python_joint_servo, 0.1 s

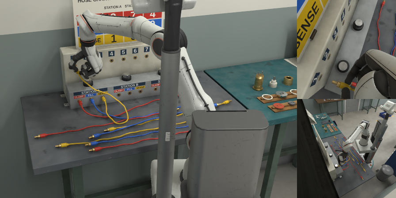R joints -46 25 73 -30 80 112, 562 509 169, 15 67 -73, 21 -74 -64, 1, tips 25 51 154, 26 82 156, 9 65 89, -14 62 79, -31 60 72. Torso joints 451. Base. Camera -1028 272 926, 87 -5 -49, -5 -100 2
arm.servo_j([-0.806, 0.444, 1.276, -0.522, 1.402, 1.946])
arm.gripper.move(0.001)
arm.move_thumb(0.025, 0.051, 0.154)
arm.move_index(0.026, 0.082, 0.156)
arm.move_middle(0.009, 0.065, 0.089)
arm.move_ring(-0.014, 0.062, 0.079)
arm.move_little(-0.031, 0.060, 0.072)
torso.move(0.451)
base.move(0.000, 0.000, 0.000)

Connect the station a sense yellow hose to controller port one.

arm.servo_j([-0.790, 0.500, 1.192, -0.525, 1.434, 1.913])
arm.gripper.move(0.000)
arm.move_thumb(0.027, 0.059, 0.150)
arm.move_index(0.027, 0.074, 0.152)
arm.move_ring(-0.015, 0.062, 0.078)
